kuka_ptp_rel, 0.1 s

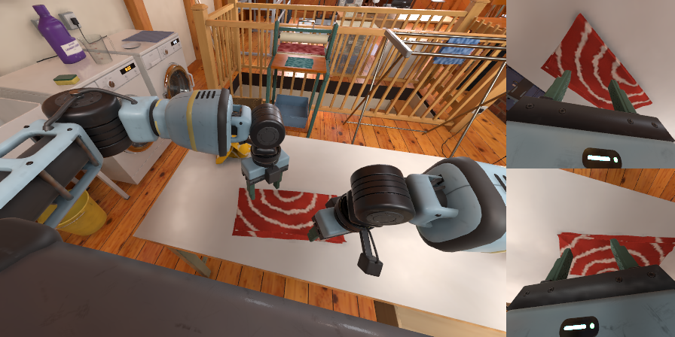R joints 109 40 -94 130 75 -84 66, 378 -128 881, 9 4 -100, -42 91 0, 70. L joints 113 21 -95 98 91 -83 -64, 466 43 888, -7 -4 -100, 64 -77 -1, 70. Torso joints 413. Base. Head 12 50. Camera 186 16 1315, 63 13 -77, 21 -98 0

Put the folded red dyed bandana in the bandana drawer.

R: PTP_REL {A1 -0.18, A2 -1.70, A3 0.17, A4 -0.95, A5 -0.22, A6 -0.45, A7 2.29}
L: PTP_REL {A1 -0.22, A2 -1.99, A3 0.10, A4 -3.14, A5 0.08, A6 -0.43, A7 -5.16}
